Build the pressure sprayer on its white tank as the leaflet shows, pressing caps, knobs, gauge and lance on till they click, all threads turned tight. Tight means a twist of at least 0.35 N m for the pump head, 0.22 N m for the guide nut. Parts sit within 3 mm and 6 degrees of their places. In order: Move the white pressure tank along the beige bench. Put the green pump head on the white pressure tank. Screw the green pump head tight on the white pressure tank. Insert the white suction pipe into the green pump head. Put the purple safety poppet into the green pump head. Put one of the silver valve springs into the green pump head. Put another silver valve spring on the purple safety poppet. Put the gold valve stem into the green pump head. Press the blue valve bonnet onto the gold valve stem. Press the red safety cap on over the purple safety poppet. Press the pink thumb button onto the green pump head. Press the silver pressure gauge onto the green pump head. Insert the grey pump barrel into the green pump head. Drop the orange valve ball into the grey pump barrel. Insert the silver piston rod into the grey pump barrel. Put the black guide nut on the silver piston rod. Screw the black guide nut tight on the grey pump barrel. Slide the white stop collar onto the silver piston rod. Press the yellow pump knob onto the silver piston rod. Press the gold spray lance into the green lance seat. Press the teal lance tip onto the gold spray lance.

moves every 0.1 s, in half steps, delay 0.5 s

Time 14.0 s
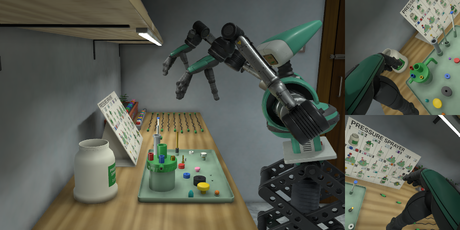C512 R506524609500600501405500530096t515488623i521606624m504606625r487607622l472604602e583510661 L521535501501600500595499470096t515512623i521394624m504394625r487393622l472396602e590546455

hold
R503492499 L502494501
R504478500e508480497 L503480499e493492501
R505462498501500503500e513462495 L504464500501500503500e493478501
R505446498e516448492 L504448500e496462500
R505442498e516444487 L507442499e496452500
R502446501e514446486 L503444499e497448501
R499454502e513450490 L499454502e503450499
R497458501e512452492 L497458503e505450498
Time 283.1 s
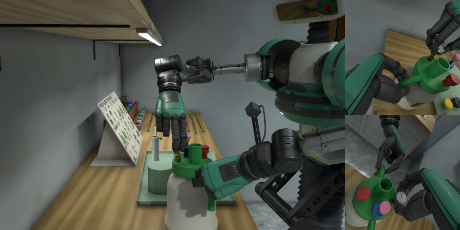C512 R505558441500600500508500400021t515529624i525565625m506565624r490543556l478542551e525518545 L523575420492559580596483523010t515465624i524440625m508440625r490459558l479459553e624511359

hold
hold
hold
hold
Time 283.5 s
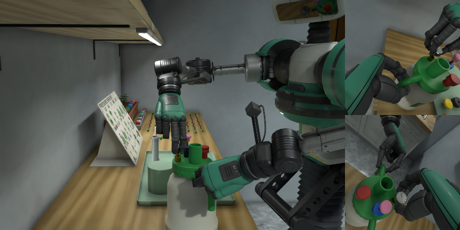C512 R504559441500600500508500400021t515529624i525565625m506565624r490543556l478542551e525519545 L523575420492559580596483523010t515465624i524440625m508440625r490458557l478459551e624511359

R500504500
hold
R503504499
hold
R504504502
hold
R500504504
hold
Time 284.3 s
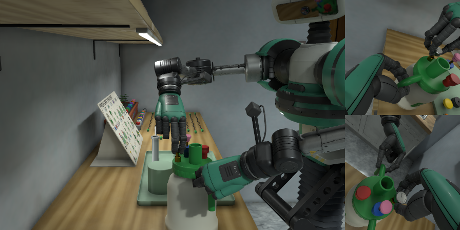C512 R504559441500600500508500400021t515529624i525565625m506565624r490543556l478542551e525519545 L523575420492559580596483523010t515465624i524440625m508440625r490458556l478459551e624511359

R498504504i497484494
R497504501
hold
R498504499
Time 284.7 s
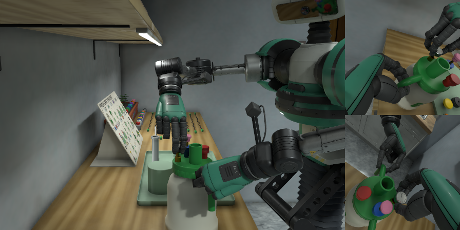C512 R505559441500600500508500400021t515529624i525565625m506565624r490543556l478542551e525519546 L523575420492559580596483523010t515465624i524440625m508440625r490458556l478459551e624511359

R499504497
R502504496 Lt505468485i497516494m497516492r500499499
hold
R502506501
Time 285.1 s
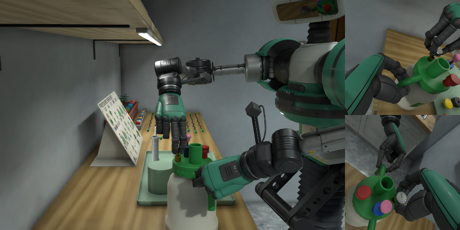C512 R504559441500600500508499400021t515529624i524565625m506565624r490543556l478542551e525519546 L523575420492559580596483523010t515465624i524440625m508440625r490458556l478459551e624511359

R501506503
hold
hold
R499508502t505531487i497483494m500487495
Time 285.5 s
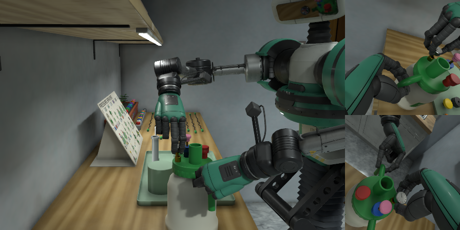C512 R504559441500600500508500400021t515529624i524565625m506565624r490543556l478542551e525519545 L523575420492559580596483523010t515465624i524440625m507440625r490458556l478459551e624511359

Rt505533487m500486495
Rt505533486i497482494
R501506503
R501504503
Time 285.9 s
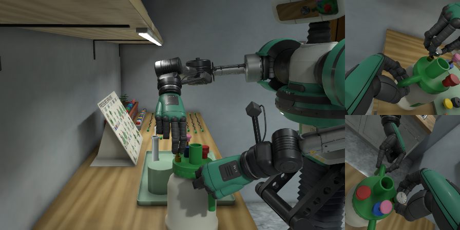C512 R504559441500600500508500400021t515529624i524565625m506565624r490543556l478542551e525519545 L523575420492559580596483523010t514465624i523440625m505440625r490457556l478459551e624511359

R502504501
R501502498
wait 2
R498500499
hold
